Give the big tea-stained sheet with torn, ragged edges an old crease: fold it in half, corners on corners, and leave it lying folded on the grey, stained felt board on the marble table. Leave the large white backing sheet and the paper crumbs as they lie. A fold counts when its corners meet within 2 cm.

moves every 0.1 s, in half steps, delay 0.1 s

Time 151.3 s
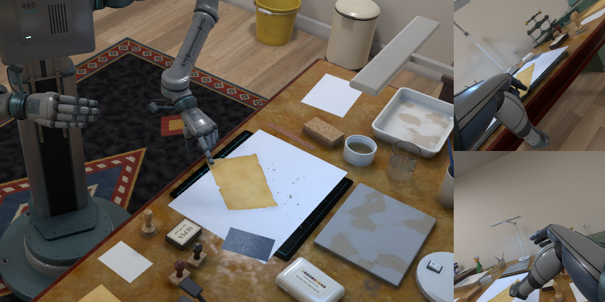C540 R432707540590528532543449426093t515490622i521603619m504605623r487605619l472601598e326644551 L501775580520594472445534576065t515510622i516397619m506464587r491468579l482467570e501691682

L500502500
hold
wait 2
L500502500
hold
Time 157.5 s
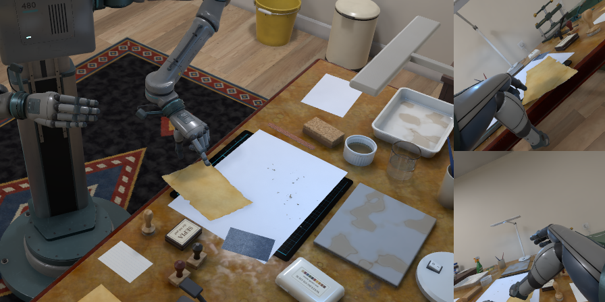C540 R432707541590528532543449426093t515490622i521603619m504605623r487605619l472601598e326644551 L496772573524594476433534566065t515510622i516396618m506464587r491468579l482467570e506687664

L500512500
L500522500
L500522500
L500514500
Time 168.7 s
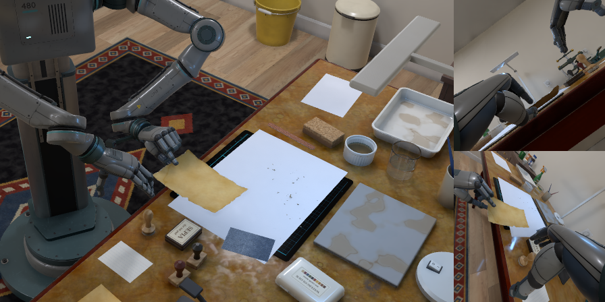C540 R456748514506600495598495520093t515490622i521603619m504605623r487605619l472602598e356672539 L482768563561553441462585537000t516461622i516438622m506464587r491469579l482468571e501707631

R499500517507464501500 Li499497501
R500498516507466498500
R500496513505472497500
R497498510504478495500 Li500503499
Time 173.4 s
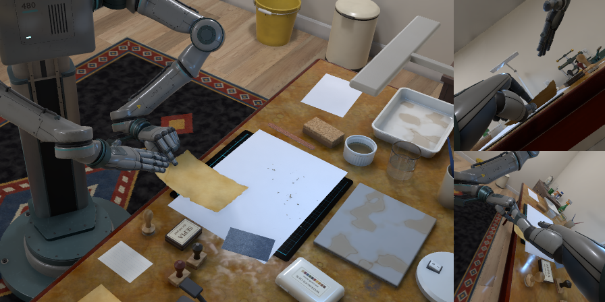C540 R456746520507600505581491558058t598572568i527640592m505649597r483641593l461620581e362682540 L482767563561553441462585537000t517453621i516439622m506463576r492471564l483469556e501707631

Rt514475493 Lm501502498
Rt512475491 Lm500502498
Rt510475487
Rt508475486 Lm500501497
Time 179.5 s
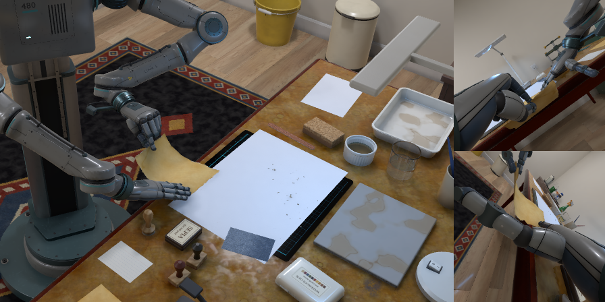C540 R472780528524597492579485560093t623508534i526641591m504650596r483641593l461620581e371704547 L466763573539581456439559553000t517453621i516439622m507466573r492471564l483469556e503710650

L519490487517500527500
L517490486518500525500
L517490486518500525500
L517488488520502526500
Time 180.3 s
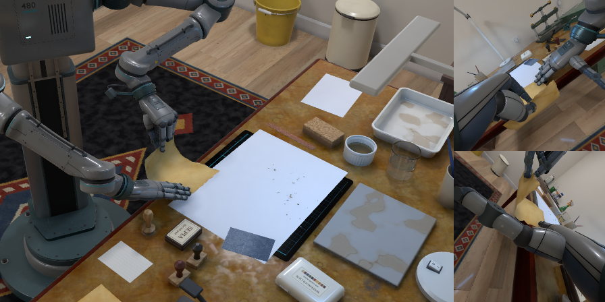C540 R472780528524597492579485560093t623508534i526641591m504650596r483641593l461620581e371704547 L473758569504598480424516563000t517452621i516439622m507466573r492471564l483469556e506695660

L520486488520500526500
L523486485520500526500
L524484483518502525500
L525484482518502525500
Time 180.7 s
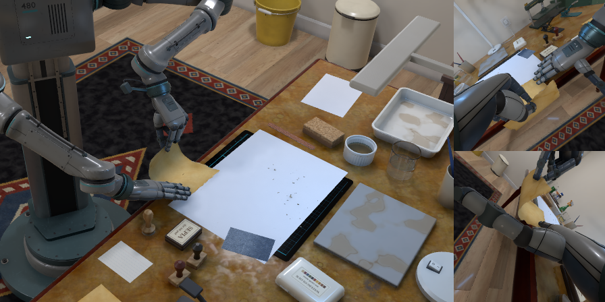C540 R472780528524597492579485560093t623508534i526641591m504650596r483641593l461620581e371704547 L477755566484599493423492563000t517452621i516439622m507466573r492471564l483469556e506691662

L528486482517500527500
L529490480517500527500
L531492478518500525500
L531494478518500525500
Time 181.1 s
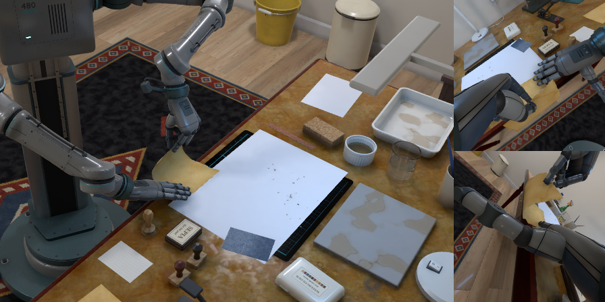C540 R472780528524597492579485560093t623508534i526641591m504650596r483641593l461620581e371704547 L482752563465594506427469561000t517452621i516439622m507466573r492471564l483469556e507690659

L532496477518500525500
L533502475518500525500e499516460
L535508477518500525500e498514455
L535514477518500525500e496510451
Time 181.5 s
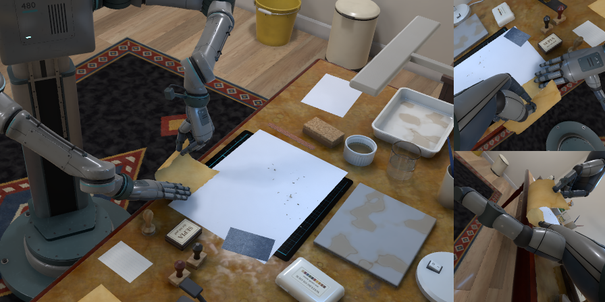C540 R472780528524597492579485560093t623508534i526641591m504650596r483641593l461620581e371704547 L488751558448584518435448556000t517452621i516439622m507466573r492471564l483469556e507692651

L536512475517500524500e493510448
L533520475518500525500
L532528477518500525500
L529534480515500523500
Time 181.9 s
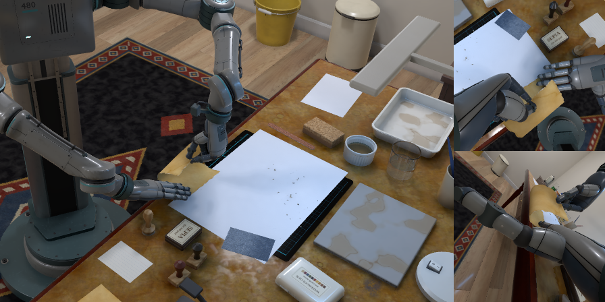C540 R472780528524597492579485560093t623508534i526641591m504650596r483641593l461620581e372704547 L495753554433569528447429547000t517452621i516439622m507466573r492471564l483469556e506694639

L524534483512500517500
L513522490507500511500
L505508497
hold
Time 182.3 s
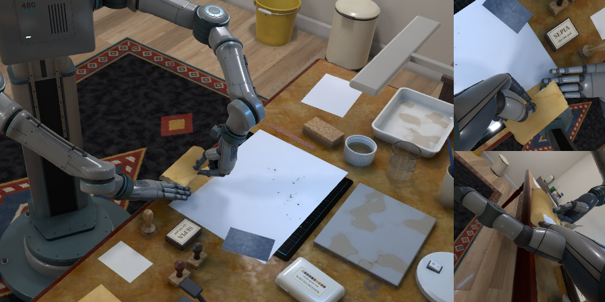C540 R472780528524597492579485560093t623508534i526642591m504650596r483641593l461620581e372704547 L499759551424556534458419540000t517452621i516439622m507466573r492471564l483469556e502697628

hold
L502506501498498496500
L502512501497498495500
L502516501495500493500
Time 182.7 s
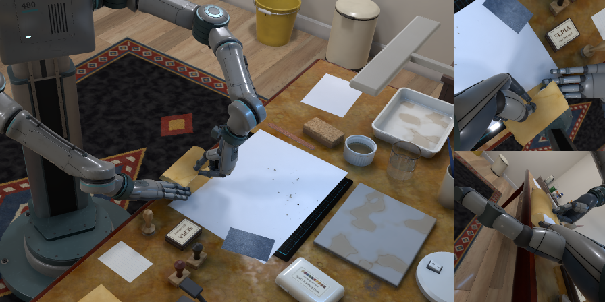C540 R472780528524597492579485560093t623508534i526642591m504650596r483641593l461620581e372704547 L500760551425557533457420541000t517452621i516439622m507466573r492471564l483469556e502697628

L502516501495500493500
L502516501495500493500
L503514503495500493500
L503516503495500493500
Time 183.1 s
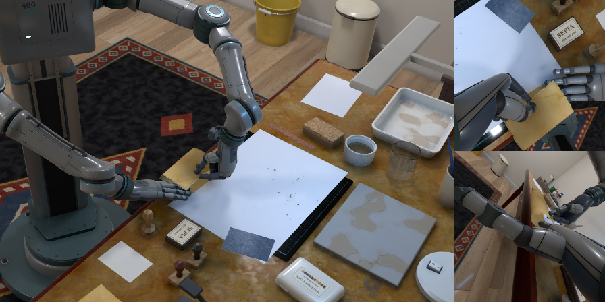C540 R472780528524597492579485560093t623508534i526642591m504650596r483641593l461620581e372704547 L500763551428562531453423543000t517452621i516439622m507466573r492471564l483469556e503698630

L502514501497500495500
L500508500498500496500
hold
hold
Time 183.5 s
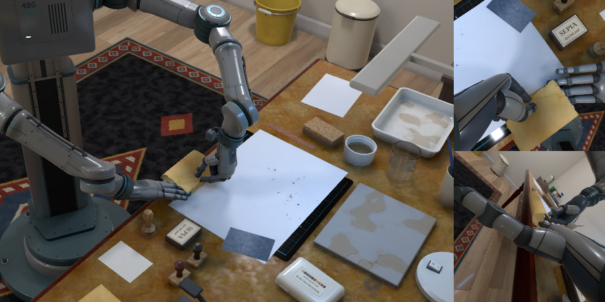C540 R472780528524597492579485560093t623508534i526642591m504650596r483641593l461620581e372704547 L501766551431565530450426545000t517452621i516439622m507466573r492471564l483469556e503699632

L500506503
L501510506
hold
hold
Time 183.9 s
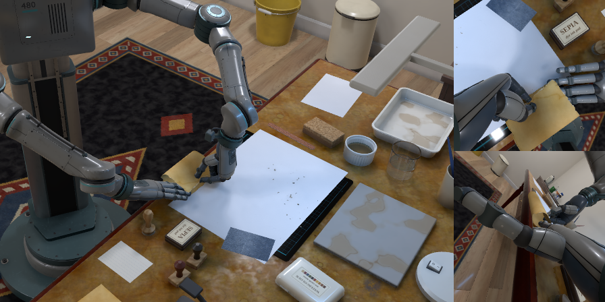C540 R472780528524597492579485560093t623508534i526642591m504650596r483641593l461620581e372704547 L501767552431566530450426545000t517452621i516439622m507466573r492471564l483469556e504699633

hold
L500502500
L500504500
hold
hold
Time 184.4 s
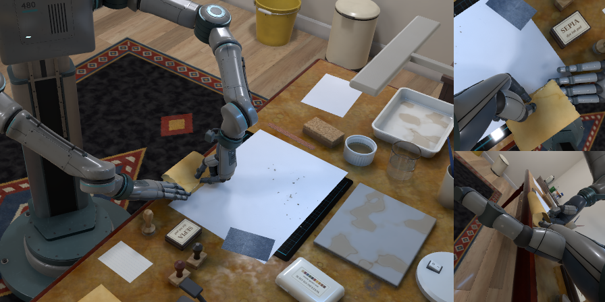C540 R472780528524597492579485560093t623508534i526642591m504650596r483641593l461620581e372704547 L501768552431566530450426545000t517452621i516439622m507466573r492471564l483469556e504699633

hold
L500502500
hold
hold
L500504500
hold
L500504500
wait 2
R501498498
R501494498
R500492497
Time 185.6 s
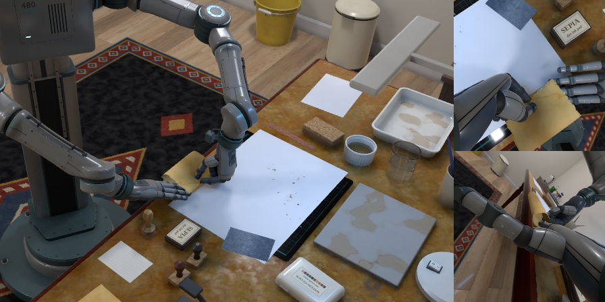C540 R472780528524597492579485560093t623508534i527641591m504650597r483641593l461620581e372703547 L501768552431566530450427546000t517453621i516439622m507466573r492471564l483469556e503699633

R498492499 L500504500
R494496495
R490498490
R486498486
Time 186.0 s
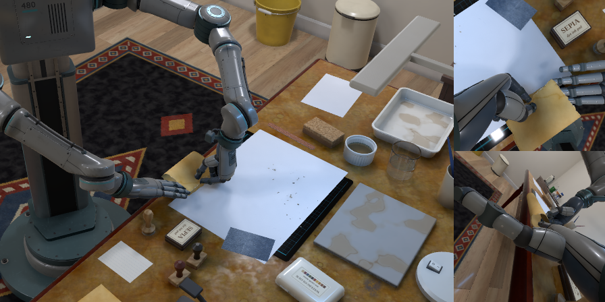C540 R471778527524597492579486560093t623508534i527641592m505650597r483641593l461620581e371702546 L501768552431566530450427546000t517453621i516440622m507466573r492471564l483469556e503699633

R483500486
R481500485
R481500485
R482498480
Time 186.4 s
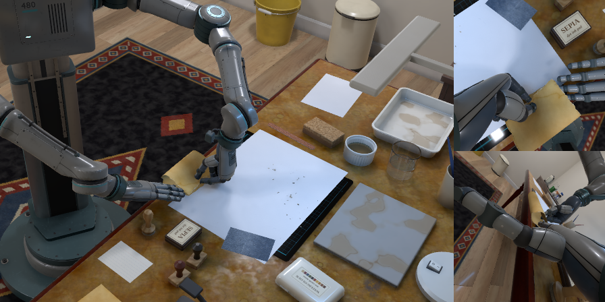C540 R467778524524597492579486560093t623508534i527641592m505650597r483641593l461620581e368702544 L501768552431566530450427546000t517453621i516440622m507466573r492471564l483469556e503699633

R482494480
R487486484
R492476488
R498468493
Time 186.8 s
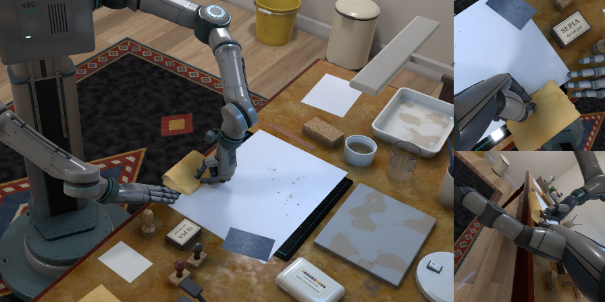C540 R464777521524597492579486560093t623508534i527641592m505650597r483641593l461620581e365701543 L501768552431566530450427546000t517453621i516440622m507466573r492471564l483469556e503699633

R506464499
R515466507
R520472514
R514484509
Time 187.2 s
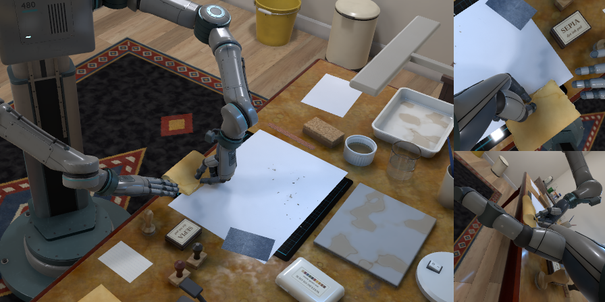C540 R465769520524597492579486560093t623508534i527641592m505650597r483641593l461620581e364696542 L501768552431566530450427546000t517453621i516440622m507466573r492471564l483469556e503699633

hold
hold
R515502513
R530502527
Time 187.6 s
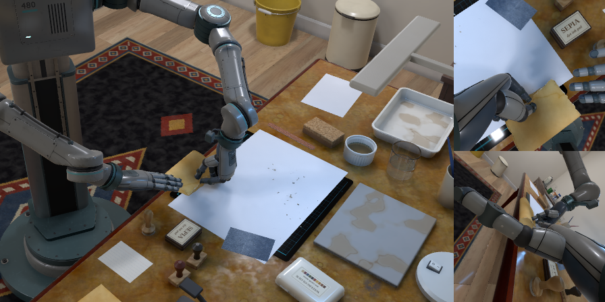C540 R466767522524597492579486560093t623508534i527641592m505650597r483641593l461620581e365695542 L501768552431566530450427546000t517453621i516440622m507466573r492471564l483469556e503699633

R534506531
R528512526
R517520517
R508526509
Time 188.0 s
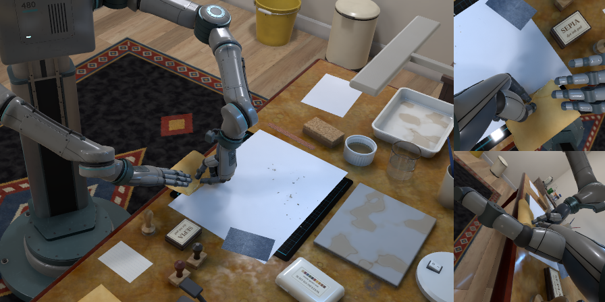C540 R473768527523597492579486560093t623508534i527641592m505650597r483641593l461620581e370695544 L501768552431566530450427546000t517453621i516440622m507466573r492471564l483469556e503699633

R502528504
R500526503
R499526502
R497526500
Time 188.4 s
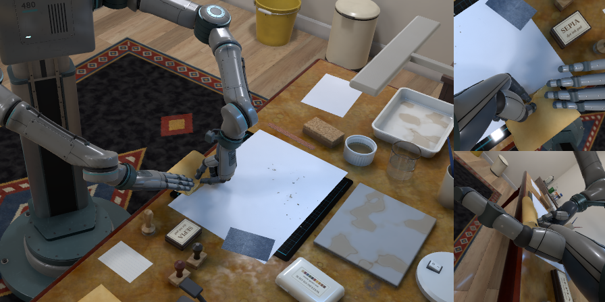C540 R473774529524597492579486560093t623508534i527641592m505650597r483641593l461620581e372699545 L501768552431566530450427546000t517453621i516440622m507466573r492471564l483469556e503699633

R497520497
R496518499
R497516500
R498514499
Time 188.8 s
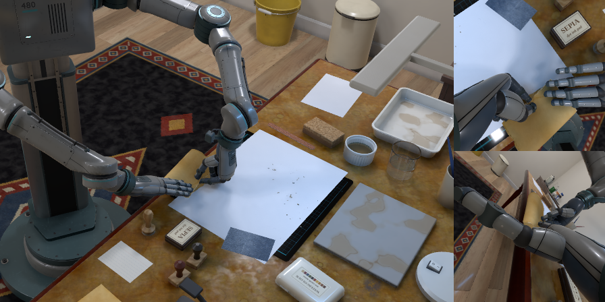C540 R473778529524597492579486560093t623508534i527641592m505650597r483641593l461620581e372702546 L501768552431566530450427546000t517453621i516440622m507466573r492471564l483469556e503699633

hold
R501504498
hold
hold
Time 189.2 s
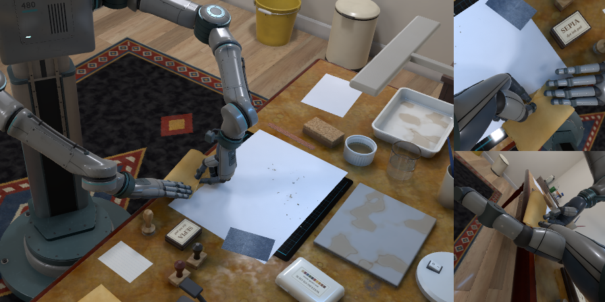C540 R473780529524597492579485560093t623508534i527641591m505650597r483641593l461620581e372703547 L501768552431566530450427546000t517453621i516440622m507466573r492471564l483469556e503699633

Lt498502499
Lt498505500
Lt498506500
R500502500 Lt498507501
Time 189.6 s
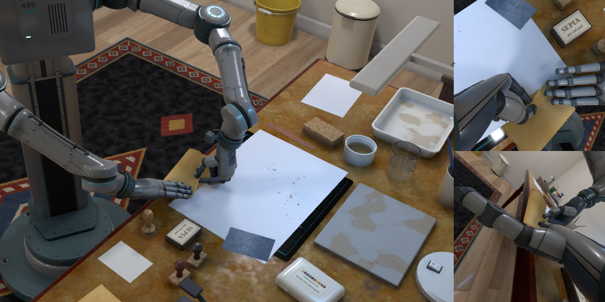C540 R473780529524597492579485560093t623508534i527641591m505650597r483641593l461620581e372703547 L501768552431566530450426545000t517458622i517444621m507466571r492471564l483469556e503699633

Lt498508501
Lt497508501
Lt497508501
Lt498508501
